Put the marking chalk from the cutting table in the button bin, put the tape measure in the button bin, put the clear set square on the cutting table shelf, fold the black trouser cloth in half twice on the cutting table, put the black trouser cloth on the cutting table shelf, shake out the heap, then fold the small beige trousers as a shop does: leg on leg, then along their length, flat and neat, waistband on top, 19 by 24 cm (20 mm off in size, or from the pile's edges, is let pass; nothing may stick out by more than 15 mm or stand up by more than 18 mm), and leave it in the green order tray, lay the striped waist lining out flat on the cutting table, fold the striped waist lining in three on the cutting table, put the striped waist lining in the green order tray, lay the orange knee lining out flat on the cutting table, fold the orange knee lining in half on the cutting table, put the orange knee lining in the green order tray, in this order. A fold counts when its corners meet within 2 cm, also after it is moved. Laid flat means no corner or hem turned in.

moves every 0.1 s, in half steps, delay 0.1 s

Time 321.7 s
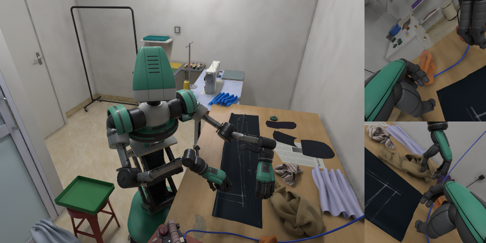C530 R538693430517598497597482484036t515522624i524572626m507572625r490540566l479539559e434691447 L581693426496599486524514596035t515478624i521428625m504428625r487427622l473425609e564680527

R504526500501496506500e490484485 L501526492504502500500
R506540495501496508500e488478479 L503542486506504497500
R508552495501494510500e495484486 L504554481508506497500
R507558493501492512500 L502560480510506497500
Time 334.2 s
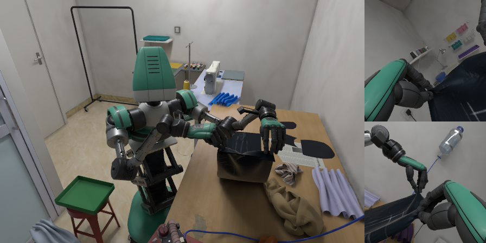C530 R533621415564576486574435484000t515540624i523549624m506549625r490543556l478542551e433666435 L572618408490570430510571570000t515463625i522449626m503449625r487453622l473451609e560662512

R488428481496508484500 L490428481482496500500
R488428481494508485500 L490428481482496500500
R490428481494508485500 L488428481480494502500
R490428483496508484500 L490428481480494502500
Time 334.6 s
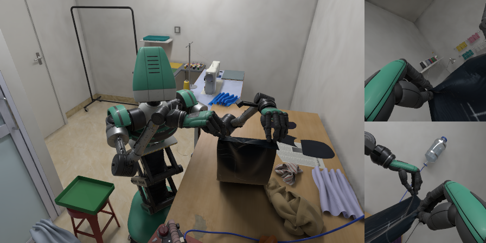C530 R532607411570569481566427483000t515540624i523549624m506549625r490543556l478542551e435660435 L571605404491562422507579561000t515463625i522449626m503449625r487453622l473451609e557655508

R490430483496508484500 L490430481482494502500
R493442487497506486500 L492444485484496502500
R493458491497504490500 L493460491488498501500
R497478494 L496478496494498501500
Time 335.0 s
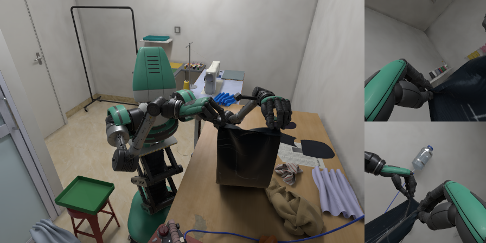C530 R530590407577559474556419482000t515540624i523549624m506548624r490543556l478542551e437653435 L569588399494549413504587549000t515463625i522449626m503449625r487453622l473451609e554649504

hold
L500498500
hold
hold
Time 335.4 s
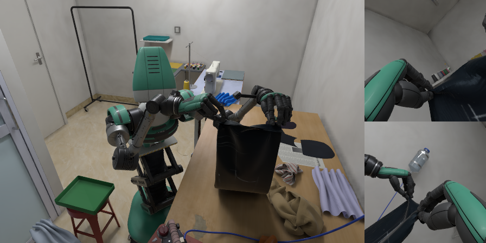C530 R529588406577557473554418482000t515540624i523549624m506548624r490543556l478542551e437652435 L568586398494547412503588547000t515463625i522449626m503449625r487453622l473451609e553647504

hold
hold
hold
hold
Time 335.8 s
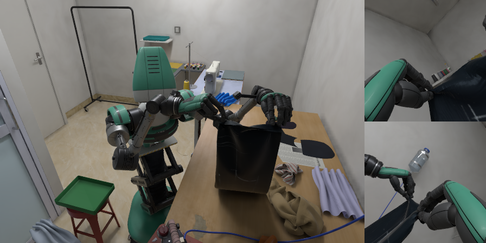C530 R529588406577557473554418482000t515540624i523549624m506548624r490543556l478542551e437652435 L568586398494547412503588547000t515463625i522449626m503449625r487453622l473451609e553647504

hold
hold
hold
hold
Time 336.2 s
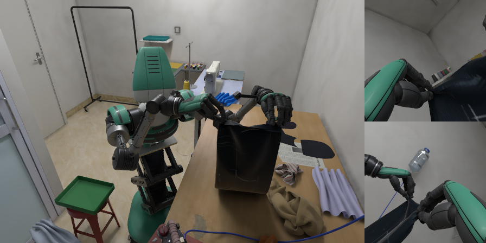C530 R529588406577557473554418482000t515540624i523549624m506548624r490543556l478542551e437652435 L568586398494547412503588547000t515463625i522449626m503449625r487453622l473451609e553647504

hold
hold
hold
R505506514e487498495 L505506514
R513514527500498502500e487500495 L515514529502500500500
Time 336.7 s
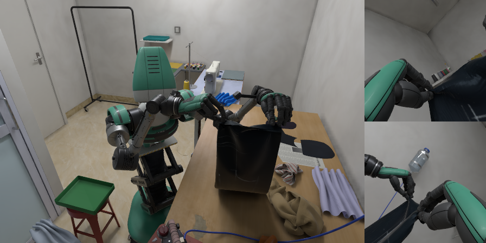C530 R529588406577557473554418482000t515540624i523549624m506548624r490543556l478542551e437652435 L568586398494547412503588547000t515463625i522449626m503449625r487453622l473451609e553647504

R521522544502496504500e492504497 L525524546504500500500
R528532555503494506500 L530532555506500499500
R532534559503494508500 L533536561508502501500
R533534561503494508500 L533534561508502501500
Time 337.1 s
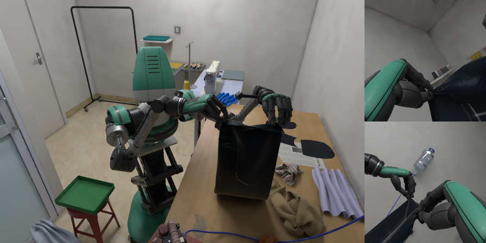C530 R534593414576560476557420482000t515541624i523549624m506548624r490543556l478542551e435653434 L573591407495549413503587549000t515463625i522449626m503449625r487453622l473451609e558654508

R531534561501494506500e504502502 L533534561508500499500
R530534559501496506500e496498498 L533534561508500499500
R528532559503496506500e500494500 L531534561506502499500
R531534561503494508500e500490500 L530534559506502499500
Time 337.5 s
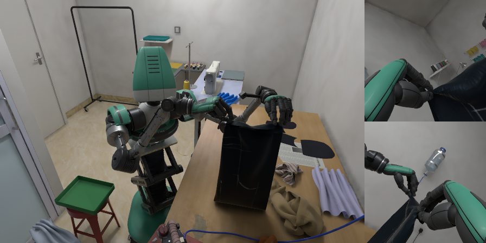C530 R541601426574564479561423483000t515541624i523549624m506548624r490543556l478542551e437654435 L580599420495554416503584554000t515463625i522449626m503449625r487453622l473451609e564661517

R528540559503494508500e502494500 L528538557510500501500
R524544556503494508500 L524544556512502501500e521524548
R518548554501494510500 L520548554512502499500
R516548555501494512500e498494500 L516548553512502499500
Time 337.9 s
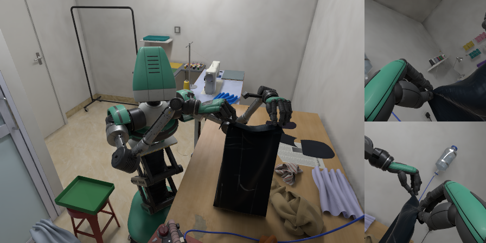C530 R547609439571568483566427484000t515541624i523549624m506548624r490543556l478542551e437654435 L586607432494559420504581559000t515463625i522449626m503449625r487453622l473451609e568668526

R516552553503494512500e498494498 L514552553514504499500
R513552551503496512500e506504503 L514552553514504499500
R516554553501496512500e517512508 L515554551514502501500
R518550552501494512500e517510508 L516550553514502501500
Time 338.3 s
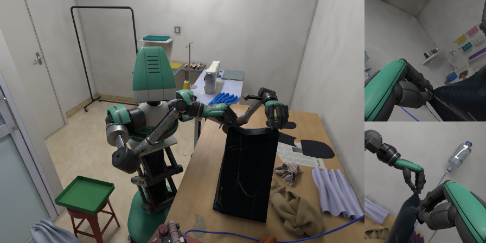C530 R550621450566574487573433485000t515541624i523549624m506548624r490543556l478542551e438655435 L589619444494566425506575566000t515463625i522449626m503449625r487453622l473451609e570674536

R516554553503494512500 L516554553514504499500
R513552551503496510500 L513550549512504499500
R513540543501496508500 L510540541510502499500
R509528531501496506500 L507530531508502499500
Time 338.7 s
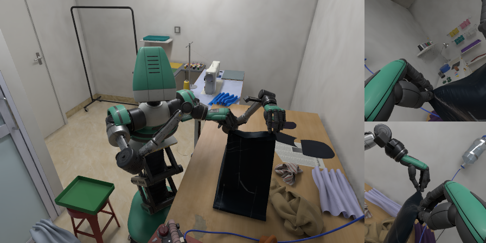C530 R553632461560579490578439487000t515541624i523550624m506548625r490543556l478542551e442657437 L593630455493573432508569572000t515463625i522449626m503449625r487453622l473451609e571679545

R504516516500498504500 L504514516
L500504504504500502500
hold
hold
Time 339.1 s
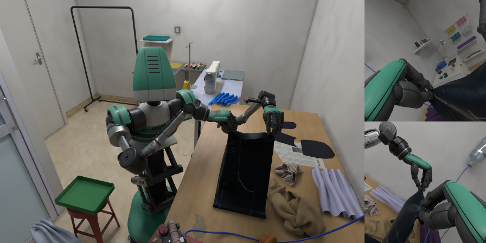C530 R555637466558581491580441488000t515541624i523550624m506548625r490543556l478542551e444658438 L594635459493575434509566575000t515463625i522449626m503449625r487453622l473451609e571680549

hold
R498498498 L500500498
R495498494 L495500492 B499501502
R491500489500502500500 L490498485500502498500 B499503505
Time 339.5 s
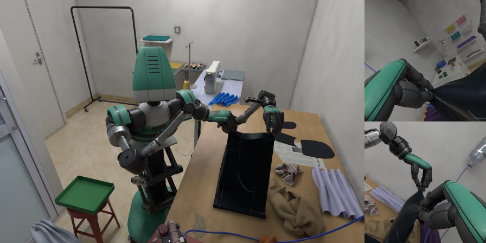C530 R554637465558581491580441488000t515541624i523550624m506548625r490543556l478542551e444658438 L594635459493576435508565575000t515463625i522449626m503449625r487453622l473451609e571680549

R488500483500504500500 L488498479500504498500 B498504507
R486498477500504500500 L485500473498504500500 B497505509
R481500474500504500500 L480500466498504502500 B496506511
R475498468500506500500 L474496461500504500500 B496507513
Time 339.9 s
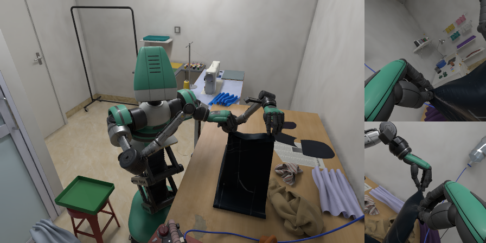C530 R555637465558581491580441488000t515541624i523550624m506548625r490543556l478542551e444659439 L594635458493576435509565575000t515463625i522449626m503449625r487453622l473451609e572680550

R474498463500506500500 L471498455500506500500 B495508514
R471498457500506500500 L468500449500508500500 B495509516
R467500455500508502500 L468500445500508500500 B494510518
R465500453500508502500 L466498441498508500500 B494511520
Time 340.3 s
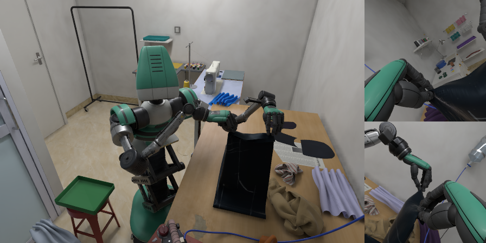C530 R554636465558581491580441488000t515541624i523550624m506548625r490543556l478542551e445661439 L593635458492576435509565575000t515463625i522449626m503449625r487453622l473451609e572679551

R463500450500508500500e456502483 L461498436498508500500 B493511521
R462498446500508500500 L459498432500508500500 B493512522
R460498442500510500500 L454498430500508500500 B493513523
R458498442500510500500 L454498428500508498500 B493513523
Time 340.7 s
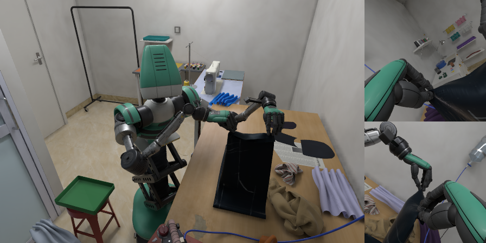C530 R554637465558581491580442488000t515541624i523550624m506548625r490543556l478542551e445662440 L594635458492576435509565575000t515463625i522449626m503449625r487453622l473451609e573677554

R460502442498510500500 L456500428498510500500 B492513524
R457500440500510500500 L454500426498510500500 B492513524
R455498440500510502500 L454498426500510500500 B492513525
R455498440500510500500 L454498426500508500500 B492513524
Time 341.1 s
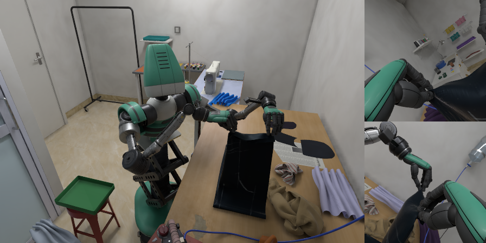C530 R554637465558581491580441487000t515541624i523550624m506548625r490543556l478542551e445664442 L594635458492576435509565575000t515463625i522449626m503449625r487453622l473451609e572674558

R457500440500510500500 L456500426500508500500 B492513524
R460500442500508500500e447498490 L456500428498508500500 B493513523
R460498444500508500500 L459496432498508498500 B493512523
R462500446500510502500 L461498436500508498500 B493512522
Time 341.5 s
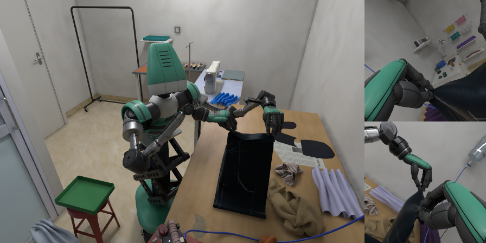C530 R554637465558581491580441488000t515541624i523550624m506548625r490543556l478542551e445664445 L594635458492576435508565575000t515463625i522449626m503449625r487453622l473451609e570670561

R464500449500508502500 L461500438500508500500 B493511520
R467498453498508500500 L464498443500508500500 B494511519
R469498457500506500500 L466500447500506500500 B494510518
R472500461500506500500 L471498451498506500500 B495509516
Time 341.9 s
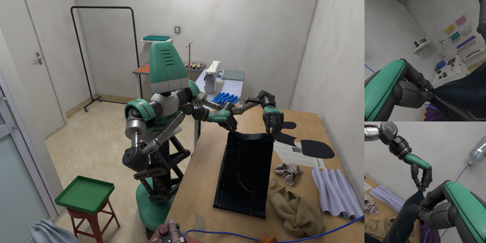C530 R554637465558581491580442487000t515541624i523550624m506548625r490543556l478542551e444664448 L594635458492576435509565575000t515463625i522449626m503449625r487453622l473451609e568665564

R476498466500506500500 L475500456498506500500 B496507514
R479500470500506500500 L478498462500504500500 B496506512
R483500474500504500500 L481500468500504500500 B496506510
R484498480 L483498476 B497505508
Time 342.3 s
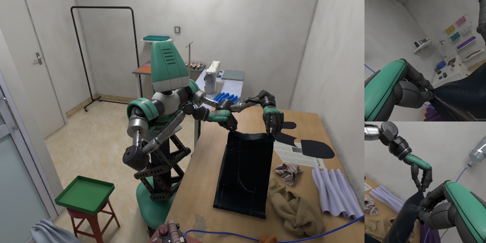C530 R554637465558581491580442487000t515541624i523550624m506548625r490543556l478542551e444664451 L594635458492576435508566575000t515463625i522449626m503449625r487453622l473451609e565661566

R489498487500502500500 L490498485 B499503506
R495500490 L495500490 B499502504
hold
hold
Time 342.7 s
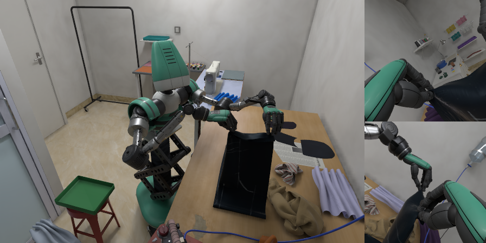C530 R554637466558581491580442488000t515541624i523550624m506548625r490543556l478542551e443664452 L594635459493575435508566575000t515463625i522449626m503449625r487453622l473451609e564659567

hold
R498498500
L500498500500502500500
hold
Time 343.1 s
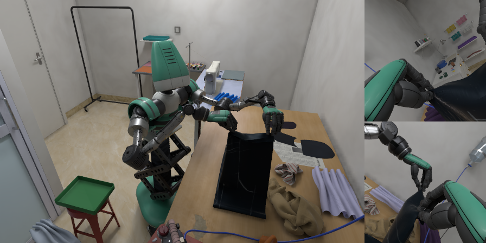C530 R554637465558581491580442488000t515541624i523550624m506548625r490543556l478542551e443664452 L594635459493575435508566575000t515463625i522449626m503449625r487453622l473451609e564659568

hold
hold
hold
hold
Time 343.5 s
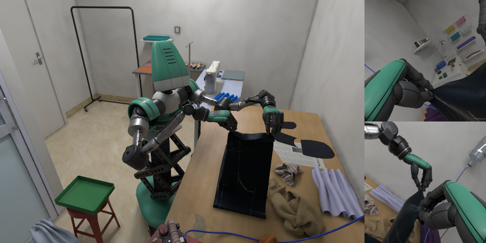C530 R554637465558581491580442488000t515541624i523550624m506548625r490543556l478542551e443664452 L594634459492575435509566575000t515463625i522449626m503449625r487453622l473451609e564658567

hold
hold
hold
hold
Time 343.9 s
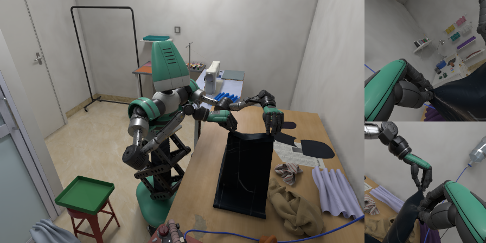C530 R554637465558581491580442488000t515541624i523550624m506548625r490543556l478542551e443664452 L594634459492575435508566575000t515463625i522449626m503449625r487453622l473451609e564658567

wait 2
R503508510500500502500 L501508510502500500500
R506520521500498504500 L504520520504502500500
R510534533501496508500 L510534533508502499500
R513542543501496510500 L512542541512502499500
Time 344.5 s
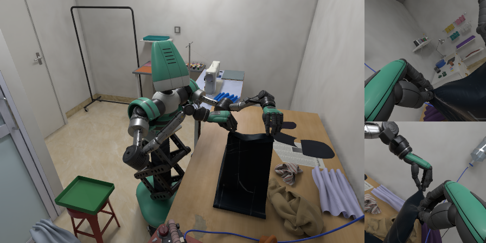C530 R555639467557582492581443488000t515541624i523550624m506548625r490543556l478542551e444665452 L594637460492576436509565576000t515463625i522449626m503449625r487453622l473451609e564660569

R515546547501496510500 L513546545512502499500
R515546547501496510500 L513546545512502499500
R513548547501496510500 L513546545512502499500e516524539
R513548547501496510500 L513546545512502499500
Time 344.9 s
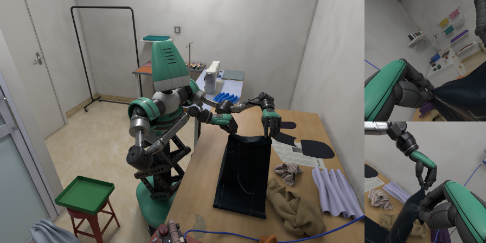C530 R558648476551586494585449490000t515541624i523550624m506548625r490543556l478542551e448668453 L597646470493581442510558581000t516463625i522449626m503449625r487453622l473451609e567667575

R513548545501496510500 L513548545512504499500
R513548547501496510500 L511548545512504499500
R515546545501496510500 L513546545512502499500
R515546545501496510500 L513548545512502499500
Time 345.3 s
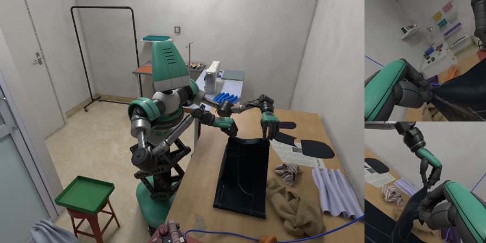C530 R560658485545589496589455492000t515541623i523550624m506548625r490543556l478542551e453671455 L600656478493586449513552585000t516463625i522449626m503449625r487453622l473451609e570672582

R515546547501496510500 L513548545512502499500
R513546547501496510500 L513546545512502499500
R513546547499496510500 L513546545512502499500
R513548547499496510500 L511546545512504497500
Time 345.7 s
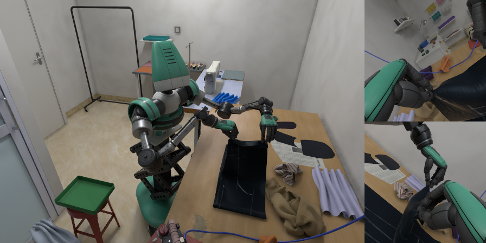C530 R563669496538593498592462494000t515542623i523550624m506548625r490543556l478542551e459674458 L603667489493590457514543589000t516463625i522449626m503449625r487453622l473451609e571677589

R515546547501496510500 L513546545512504497500
R515546547501494510500 L513546545512502499500
R515546547501494510500 L513546545512502499500
R515546547499496510500e528510517 L513548545512502499500
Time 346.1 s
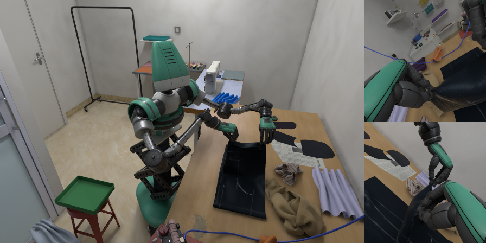C530 R566680506531595499595469497000t515542623i523550624m506548625r490543556l478542551e466678461 L606678499494593465517535592000t516462625i522449626m503449625r487453622l473451609e571681596

R515546547499496508500e528508519 L513546545512502499500
R513546547501496508500 L513546547512502499500
R513548547501496510500 L513548547512502499500
R515546545501496510500 L511546543510502497500
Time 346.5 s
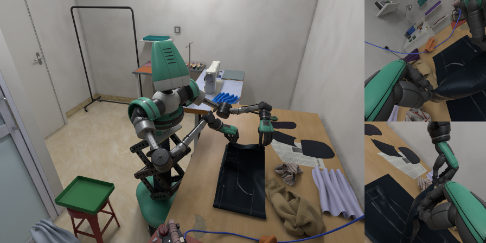C530 R569689515525597500597475500000t515542623i523550624m506549625r490543556l478542551e472680466 L608687508495596472518528594000t516462625i522449626m503449625r487453622l473451609e571684603

R512538537501496508500 L510538535510502497500
R507526527501498506500 L507526525508502499500
R503512514 L503512514
R500502504
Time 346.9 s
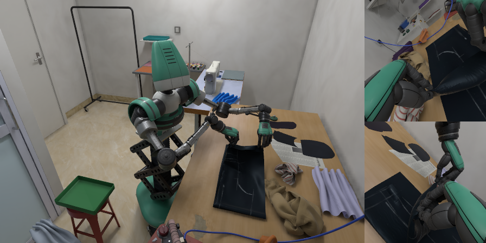C530 R572699524518598501598482503000t515542623i523550624m506549625r490543556l478542551e477683470 L611696517496598480520521596000t516462625i522449626m503449625r487453622l473451609e570686607

hold
hold
hold
R501504508 L500504504
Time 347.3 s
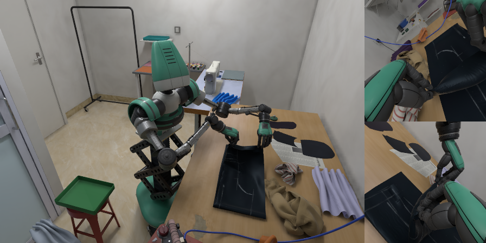C530 R572699524518598501598482503000t515542623i523550624m506549625r490543556l478542551e478683471 L611697517496598480520520596000t516462625i522449626m503449625r487453622l473451609e570686608

R504510516498498502500 L501512510502502500500
R506516523498498504500 L504518518504502498500
R509520531501498506500 L506524521506502497500
R510524535501500506500 L506526523506502499500
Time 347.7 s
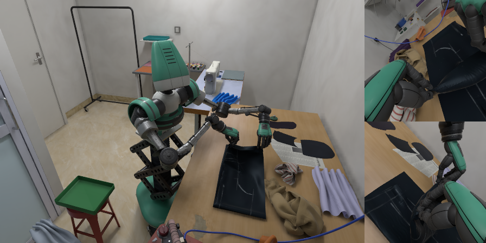C530 R573701527516599500599484504000t515542623i523550624m506549625r490543556l478542551e480684472 L612699519496598481521519596000t516462625i522449626m503449625r487453622l473451609e570686609

R510524535499500506500 L506526523506504499500
R510524533498498504500 L504524522506504499500
R510522533500498504500 L504526522508502499500
R510524535501498506500 L505526524508502499500
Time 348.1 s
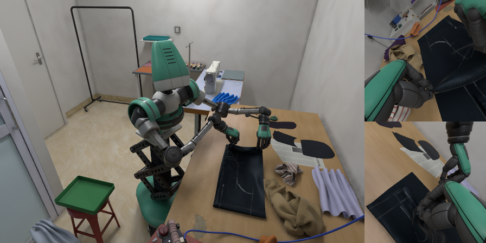C530 R575707535512599500599488504000t515542623i523550624m506549625r490543556l478542551e484685477 L613705525497599486524514596000t516462625i522449626m503449625r487453622l473451609e570687611

R510522535501500506500 L506526523506504497500
R510524533501500506500 L506526523506504497500
R508526533500500504500 L506526521506502499500
R508526533498500504500e518500522 L504526522506502499500
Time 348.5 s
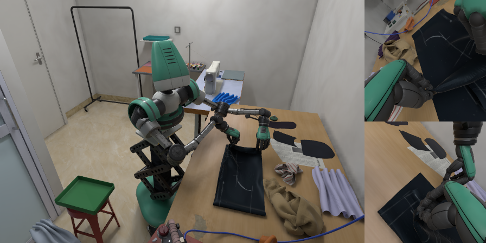C530 R577712543507600501600493505000t515542623i523550624m506549625r490543556l478542551e489686483 L615711530498600491526509596000t516462625i522449626m503449625r487453622l473451609e569688614

R510526533498502504500 L505526524506502497500
R509526531501502506500 L507524525506502497500
R507526531501502506500 L506524523506504497500
R507526531500502504500 L505526524508504499500
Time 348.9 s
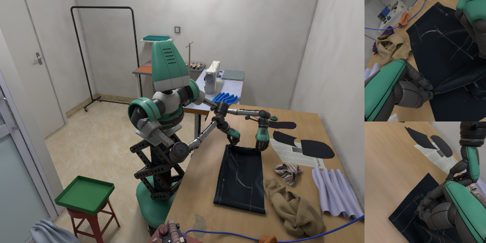C530 R579718549503600500600497504000t515542623i523550624m506549625r490543556l478542551e493687488 L616717535499600495527505596000t516462625i522449626m503449625r487453622l473451609e569689616

R509526531500502504500i496486493 L504526522506502499500
R507522525e514496521 L506520517504500500500
R504514520500502502500e511490511 L505514514504502498500
R503506510e507492505 L503506508
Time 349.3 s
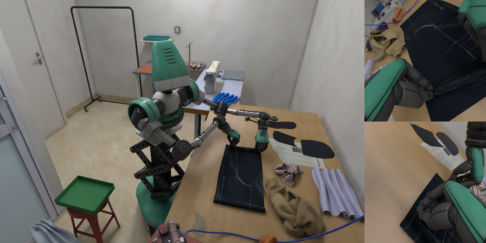C530 R581723555500600500600500502000t515542623i524550624m506549625r490543556l478542551e496687494 L618722539500600499529501596000t516462625i522449626m503449625r487453622l473451609e568689618

hold
hold
hold
Rt504530484i496487494m498486491 Lt504464481i496522489m501510495l500499500
Rt502518491i498496497m499496495r500499502l500499501 Lt502476490i498511495m501502498r500493501l499495501
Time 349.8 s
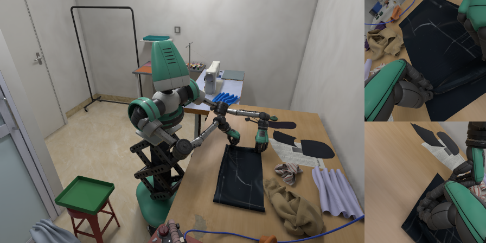C530 R581724556500600500600500502000t515542623i524550624m506549625r490543556l478542551e496686495 L618723540500600500530500596000t516462625i522449626m503449625r487453622l473451609e568689618

Rt500495500i500511501m500512500r500498506l501499503 Lt500501498i499491501m501488500r499482501l498482501
Rt499480501i498518501m500523500r500499506l501498508 Lt500517500i500481500m500480501r499474501l499478501
Rt499475502i500519500m501523501r500499504l500498505 Lt500520500i499481500m501484500r500482499l501481499
Ri499515500r500500502 Li499483499m501487500r501490499
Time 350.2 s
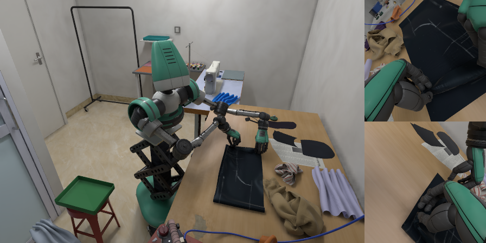C530 R581724556500600500600500502015t516533624i525562625m506564625r490541562l479540556e496686495 L618723540501600500530500596017t515468624i522437626m503435626r486433623l471433611e568689618

Rt500493500i499507500m500505500r500500502l500500502 Lt500506500i499494499m501495500l501495499
Rt500499500r500500502 Lm500498500
Rr500500502
Rr500500502l501500501
hold
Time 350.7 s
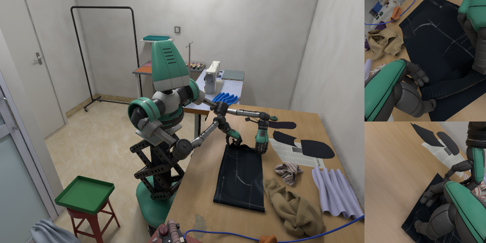C530 R581724556500600500600500502037t515521624i524573625m506573625r490541564l478539559e496686495 L618722540501600500530500596037t515479624i521427625m504427626r487427622l472426609e568689618

Rr500499501
Rr500499501
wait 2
R498494502 L500494502
R498488502e507484493 L500488504
R500480504e511474491 L501480506
R500476504e511472493 L501476508
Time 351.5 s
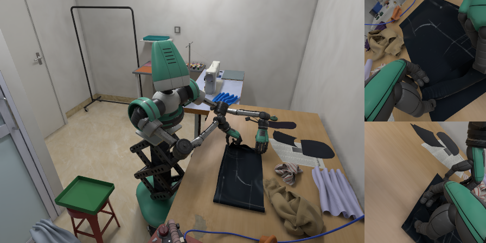C530 R581723556500600500600500502037t515521624i524572625m506573625r490540566l479539559e497685494 L618721540501600500530500595037t515479624i521427625m504427625r487427622l472425609e569689618

R499474506e512474495 L503474508
R498474504e512474495 L503474508
R500472504e510474495 L503474508
R500472504e510474497 L503472508
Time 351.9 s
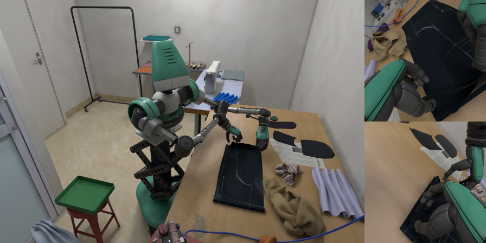C530 R581718557500600500600500501037t515521624i524572625m506573625r490540566l479539559e499680493 L618716542501600500530500596037t515479624i521427625m504427625r487427622l472425609e570687619

R498478504e510476497 L501478506
R498486504e508480497 L500486504
R500492502e504488498 L500492502
hold
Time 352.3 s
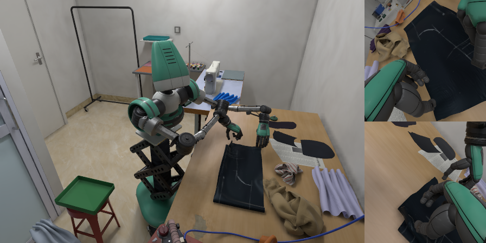C530 R581713558500600500600500501037t515521624i524572625m506573625r490540566l479539559e501675492 L619712543501600500530500595037t515479624i521427625m504427625r487427622l472425609e570686620

hold
R502506500500500504500 L500508500500502500500
R504514502499500506500e509486507 L500520498500506500500
R507522505499502510500e513476511 L500534496500510500500
